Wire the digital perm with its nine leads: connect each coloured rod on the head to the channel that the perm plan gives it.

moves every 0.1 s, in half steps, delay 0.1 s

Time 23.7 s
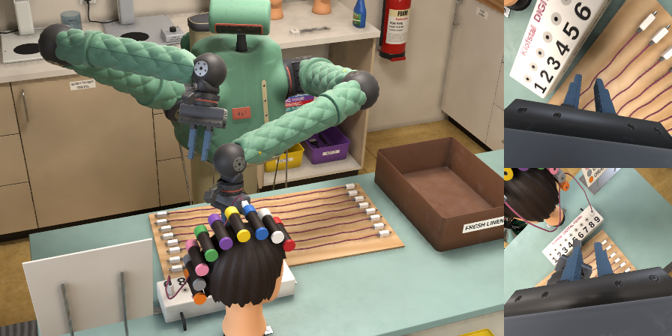C531 R465715619486586451403498525023e367674711 L489776619502598479436518575023e579711718

R459544560499534503500 L583500529526516472500e495502498
R463552554499532503500 L583498529525516471500e492502497
R467562546499532503500 L583498529523514471500e492500497
R471568540499532503500 L581500530523514471500e493502499
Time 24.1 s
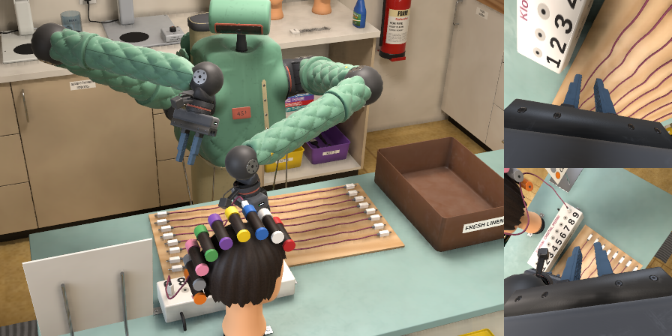C531 R457726631473585455412498547023e360675715 L507777625521598495448516584023e582708720

R479574532498534501500 L584500531525514471500e493502499
R484578524498534501500 L583498529526514472500e492502497
R488578518499532503500 L583498529524514473500e497502497
R491580515499532503500 L584498531523514471500e497502497
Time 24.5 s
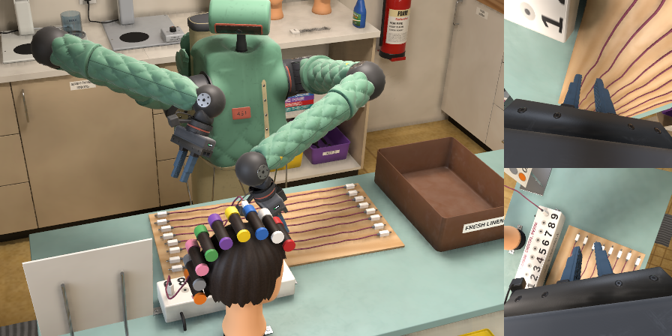C531 R452743636462584462427498568023e360677714 L524777631541591508460510591023e583706722

R492580512498532501500 L581498530523514471500e489492500
R493580509498532501500 L581498530522514474500e481474506
R494580502498532501500 L589498533516510481500e503474514
R498576494496532501500 L596498535508506488500e535488518
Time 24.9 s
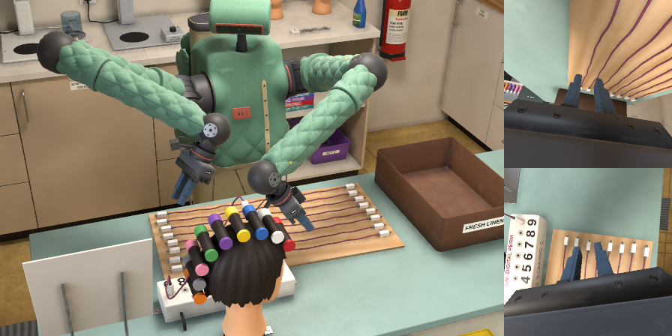C531 R450761638453583471445499584023e366678708 L542778637559579516471502596023e585700725

R506572483496532501500 L603498536505502496500e559496524
R511568470499530503500 L606500537e567500527
R515558457498526501500 L606504537e568502529
R517546450498522501500 L599510536e565508528
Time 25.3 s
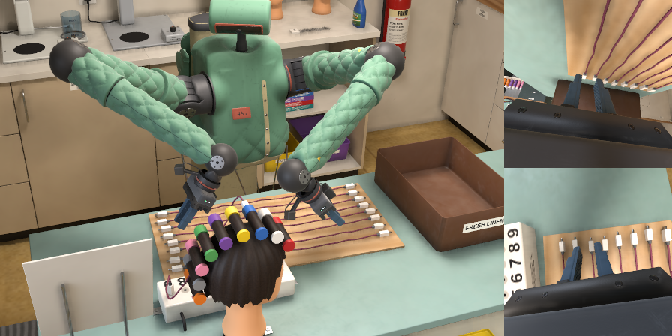C531 R451776633447582480464499593023e376681698 L562778643561577518473500596023e598695732

R516534448 L589514533e559514524
R518524449499504498500 L578522529e548520517
R515516457 L561526523
R512512465 L546526518
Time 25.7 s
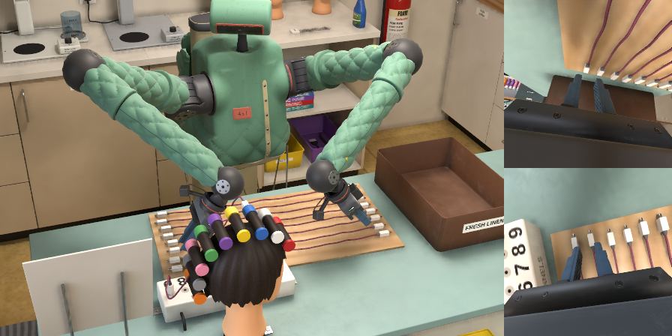C531 R455785621445582486474500597023e386684690 L583783650561577518473500596023e612694740

R510506477 L529522512
R507502486 L518516508
R504498494 L509506505
hold
